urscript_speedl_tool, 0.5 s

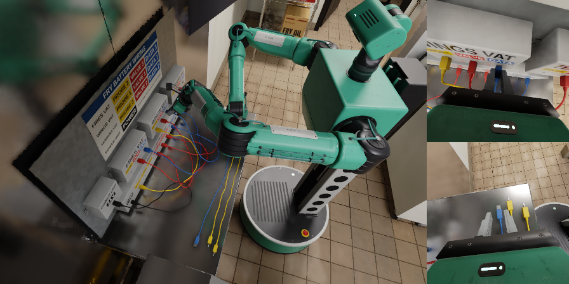R 185 984 950, 15 79 59, 97 0 -26, 28. L -156 836 811, -58 79 17, 28 0 96, 14. Base. Camera 1043, 4 79 61, 100 -5 0

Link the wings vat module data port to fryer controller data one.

speedl(in_tool([0.000, 0.000, 0.000, 0.00, 0.00, 0.00]), a=5) # right
rq_move(191) # right
speedl(in_tool([0.002, -0.001, 0.002, 0.00, 0.00, 0.00]), a=5) # left
rq_move(255) # left
set_base([0.000, 0.000, 0.000])
